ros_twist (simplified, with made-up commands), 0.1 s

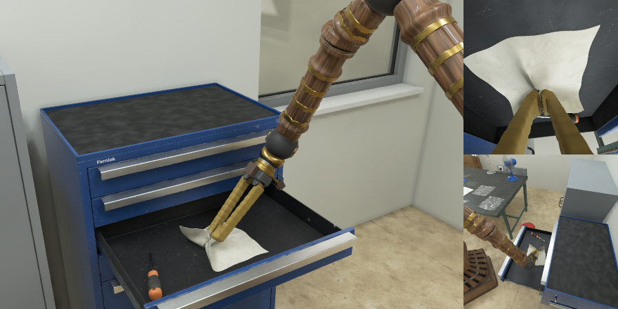R 810 -373 716, 48 50 -72, -73 69 -1, 1. Camera 508 754 1472, 21 -89 -40, -97 -23 1

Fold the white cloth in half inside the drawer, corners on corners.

twist: {linear: {x: -0.103, y: -0.134, z: -0.012}, angular: {x: 0.36, y: -0.33, z: -0.02}}
gripper: {position: 0.005}
